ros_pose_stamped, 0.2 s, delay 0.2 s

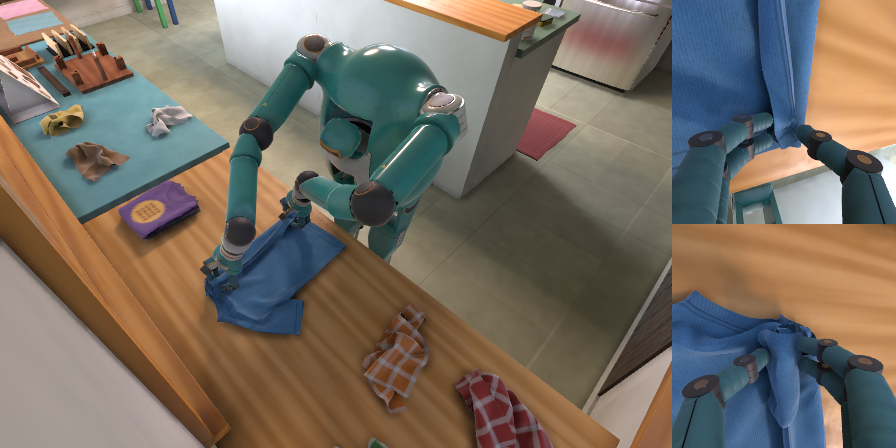R 603 -23 822, 29 -30 -91, 4 -94 33, 27, tips 0 -23 146, 12 21 146, -12 21 147. L 297 -70 817, -1 -43 -90, 8 -90 43, 22, tips 0 21 146, 12 -19 147, -12 -19 147. Base. Camera 806 661 1761, -46 -48 -74, -72 70 0
right_pose: {position: {x: 0.6028, y: -0.0229, z: 0.8225}, orientation: {x: 0.975, y: 0.047, z: 0.143, w: 0.162}}
right_gripper: {position: 0.0272}
right_thumb: {thumb_x: 0.0000, thumb_y: -0.0232, thumb_z: 0.1458}
right_index: {index_x: 0.0115, index_y: 0.0210, index_z: 0.1464}
right_middle: {middle_x: -0.0115, middle_y: 0.0211, middle_z: 0.1465}
left_pose: {position: {x: 0.2967, y: -0.0699, z: 0.8165}, orientation: {x: 0.975, y: 0.037, z: -0.013, w: 0.220}}
left_gripper: {position: 0.0224}
left_thumb: {thumb_x: 0.0000, thumb_y: 0.0206, thumb_z: 0.1456}
left_index: {index_x: 0.0115, index_y: -0.0191, index_z: 0.1468}
left_middle: {middle_x: -0.0115, middle_y: -0.0187, middle_z: 0.1468}
base: {forward: 0.0000, left: 0.0000, turn_left: 0.000}

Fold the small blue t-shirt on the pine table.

right_pose: {position: {x: 0.6011, y: -0.0132, z: 0.8226}, orientation: {x: 0.980, y: 0.046, z: 0.146, w: 0.129}}
right_gripper: {position: 0.0400}
right_thumb: {thumb_x: 0.0000, thumb_y: -0.0292, thumb_z: 0.1458}
right_index: {index_x: 0.0115, index_y: 0.0280, index_z: 0.1464}
right_middle: {middle_x: -0.0115, middle_y: 0.0281, middle_z: 0.1465}
left_pose: {position: {x: 0.2962, y: -0.0595, z: 0.8165}, orientation: {x: 0.980, y: 0.038, z: -0.012, w: 0.192}}
left_gripper: {position: 0.0348}
left_thumb: {thumb_x: 0.0000, thumb_y: 0.0266, thumb_z: 0.1456}
left_index: {index_x: 0.0115, index_y: -0.0251, index_z: 0.1468}
left_middle: {middle_x: -0.0115, middle_y: -0.0257, middle_z: 0.1468}
